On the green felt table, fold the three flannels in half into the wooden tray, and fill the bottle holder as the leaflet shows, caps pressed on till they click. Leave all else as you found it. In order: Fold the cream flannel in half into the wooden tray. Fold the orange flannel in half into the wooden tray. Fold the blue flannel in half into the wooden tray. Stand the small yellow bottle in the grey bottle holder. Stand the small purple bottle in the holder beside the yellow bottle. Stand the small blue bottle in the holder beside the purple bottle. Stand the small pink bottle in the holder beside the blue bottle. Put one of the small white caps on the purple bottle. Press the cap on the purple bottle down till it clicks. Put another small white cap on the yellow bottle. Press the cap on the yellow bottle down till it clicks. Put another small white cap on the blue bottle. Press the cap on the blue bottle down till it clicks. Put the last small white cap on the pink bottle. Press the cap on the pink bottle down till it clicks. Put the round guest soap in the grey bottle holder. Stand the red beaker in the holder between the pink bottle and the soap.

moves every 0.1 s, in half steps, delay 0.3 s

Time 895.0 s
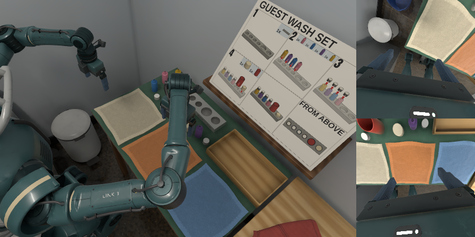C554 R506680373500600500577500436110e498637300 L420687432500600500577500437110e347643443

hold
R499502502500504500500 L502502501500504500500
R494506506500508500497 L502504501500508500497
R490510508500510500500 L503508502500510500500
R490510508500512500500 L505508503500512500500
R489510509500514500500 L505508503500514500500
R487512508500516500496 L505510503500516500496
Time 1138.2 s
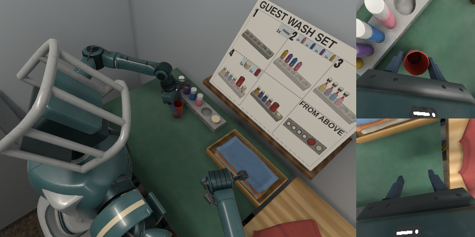C554 R541706316514599510561500421064e540651235 L508722426531594487462500407062e418667449

hold
L500500500500500500497
hold
L500500500500500500497
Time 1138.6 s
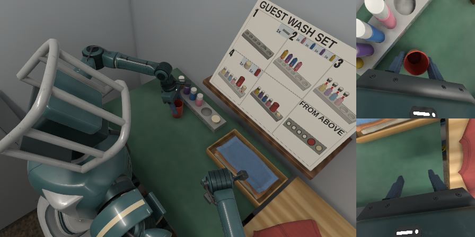C554 R541706316514599510561500421064e540651235 L508722426531594487462500407056e418667449

hold
L500500500500500500497
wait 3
L500492500
L501484498
L504480498e502488501
L505482496e504488501
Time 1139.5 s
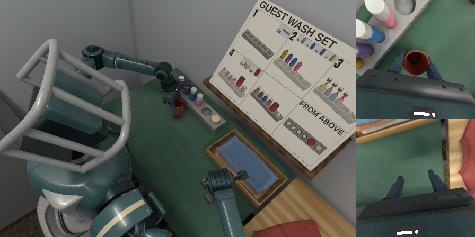C554 R541706316514599510561500421064e540651235 L508722426531594487462500407052e418667449

L505482496e504492501
L508482496e507494500
L512484493e513494499
L517484489e518492498
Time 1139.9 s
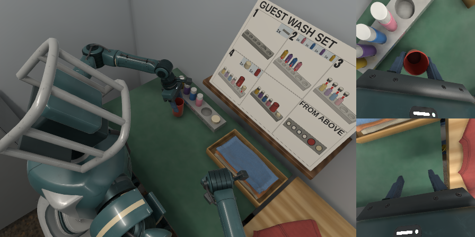C554 R541706316513599510561500421064e540650235 L509717426531594487462500407052e419665449

L524484482e524492497
L529484478
L534488477
L538488479501500498500
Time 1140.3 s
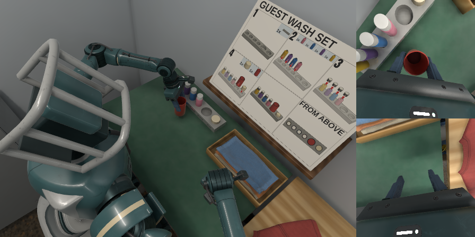C554 R541706316514599510561500421064e540651235 L513713423531594487462500407052e423663449

L538492482
L540496486
L544500491
L547500495
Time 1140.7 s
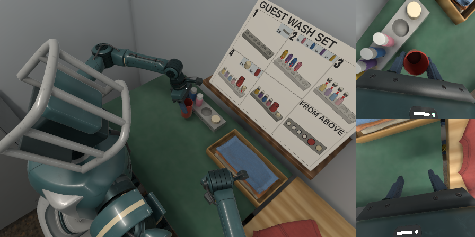C554 R541706316514599510561500421064e540651235 L520711419532594488462500407052e430663447

L546500499
L543500504
L536500512
L529500517
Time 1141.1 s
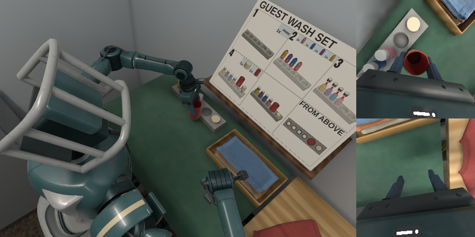C554 R541706316514599510561500421064e540651235 L531711418532594488462501407052e441663443

L526500519498500499500
L524500518
L522502517
L519502515
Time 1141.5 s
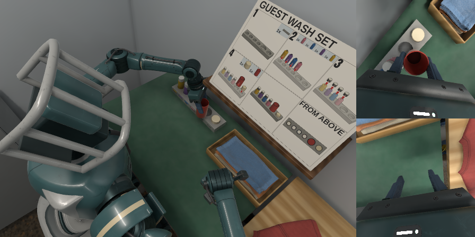C554 R541706316514599510561500421064e540651235 L537711420532594488462500407052e446663441

L514502514e514496493
L513504513e512496493
L511506512e508494496
L507508512e507498497
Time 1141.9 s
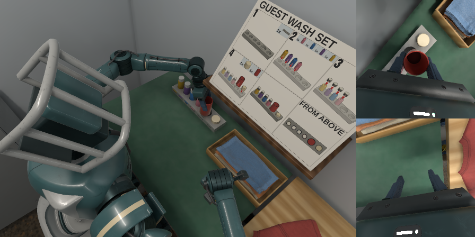C554 R541706316514599510561500421064e540651235 L542712424532594487462500407052e449664439

Le503502499
L501500503
hold
hold
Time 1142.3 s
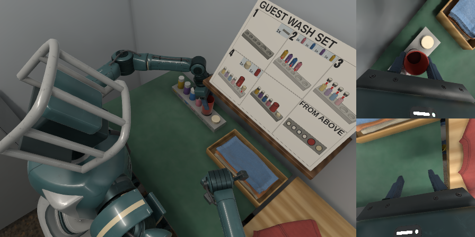C554 R541706316514599510561500421064e540651235 L544713427532594487462500407052e451663437

L500500500
L501502498
L501504498
L501506498
L501506498
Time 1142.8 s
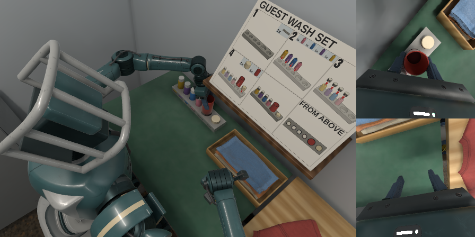C554 R541706316514599510561500421064e540651235 L544713427532594487462500407052e451663437

L499508497
L498510499
L500510500
L502510501
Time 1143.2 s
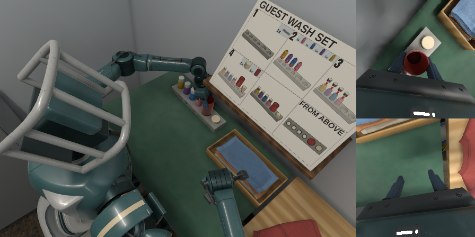C554 R541706316514599510561500421064e540651235 L544715426532594487462500407052e451664437

L500510500
L500510500
L500510500
L500510500
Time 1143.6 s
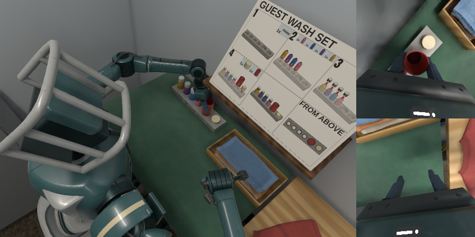C554 R541706316514599510561500421064e540651235 L544717426532594487462500407052e451665437

L500510500
L500510500
hold
L500500500
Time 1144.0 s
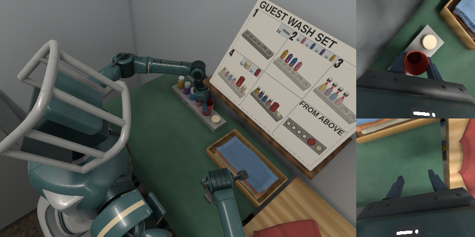C554 R541706316514599510561500421064e540651235 L544719426532594487462500407052e451666437

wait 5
L500500500500500500514
hold
hold
hold
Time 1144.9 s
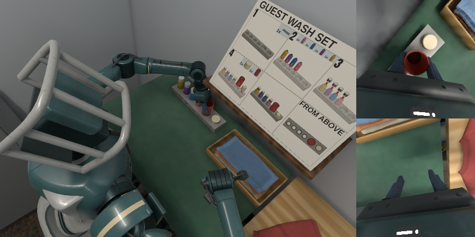C554 R541706316514599510561500421064e540651235 L544719426532594487462500407052e451666437

hold
hold
L498484499
L497468501
L497460501
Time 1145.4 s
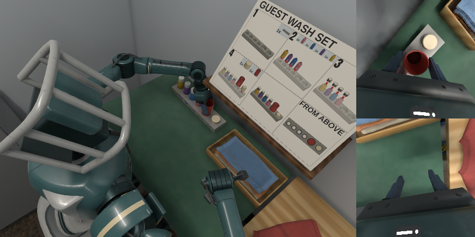C554 R541706316514599510561500421064e540651235 L544719426532594487462500407066e451666437

L497458501500500500503
L496456502
L493456503
L485466504500498500503
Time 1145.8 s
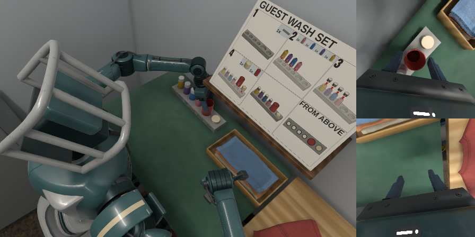C554 R541706316514599510561500421064e540651235 L543713426532594487462500407066e451664437

L473480504500496500507
L457488503500492500500
L440490503500486500505
L430494504500484500500e433490532
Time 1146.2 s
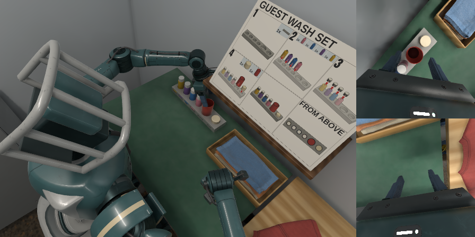C554 R541706316514599510561500421064e540651235 L540704427532594488464500407076e448660440

L427498502499484502500
L428500500501482503500
L432500501501482503504
L433500499499484502500
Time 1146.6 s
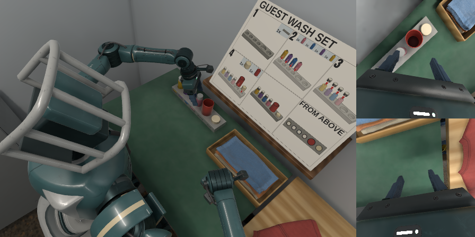C554 R541706316513599510561500421064e540651235 L526703427534594491474500403081e434658446

L433502499499484502500
L433502499499482504500
L435500497499482504504
L437500497499484504500
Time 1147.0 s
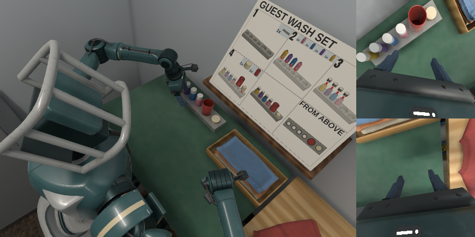C554 R541706316513599510561500421064e540651235 L513702427534594495486500401085e424658449

L439502498499484504500
L443502496499484504500
L446500495499484504504
L450500496499486504500
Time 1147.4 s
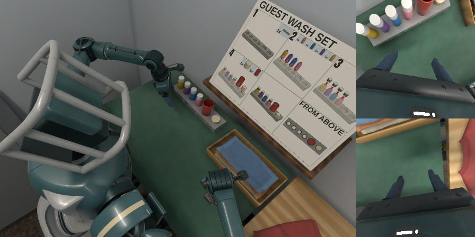C554 R541706316513599510561500421064e540651235 L497703427531595500500500400089e410658451

L453502495501488503500
L455502496501488503500e466494497
L457500496499488504500e468490493
L462500496499488504500
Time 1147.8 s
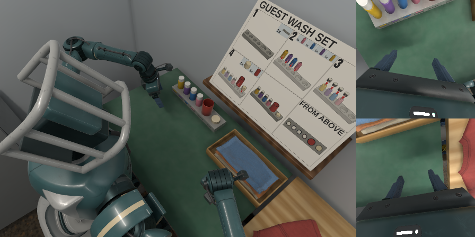C554 R541706316513599510561500421064e540651235 L486703425529596503511500401093e401658450

L464500496499488504503
L478500497
hold
L500502500500500500500
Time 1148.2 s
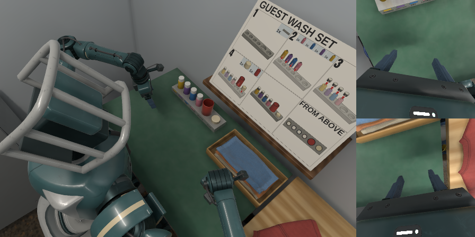C554 R541706316513599510561500421064e540651235 L477703424525597506521500402095e394657449

hold
L500500500
hold
hold
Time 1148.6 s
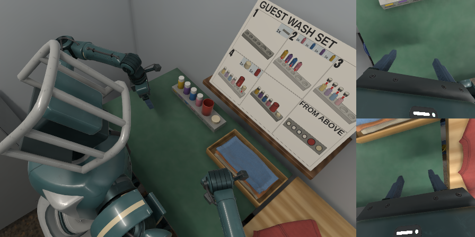C554 R541706316514599510561500421064e540651235 L476703424525597506522500402096e393657449

hold
hold
hold
hold
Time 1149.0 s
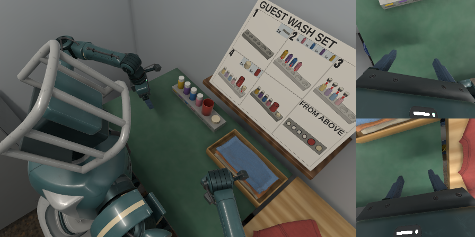C554 R541706316514599510561500421064e540651235 L476703424525597506522500402096e393657449

hold
hold
hold
hold
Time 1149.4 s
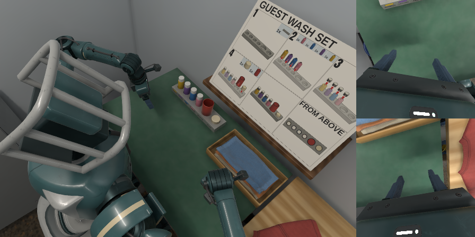C554 R541706316514599510561500421064e540651235 L476703424525597506522500402096e393657449

done
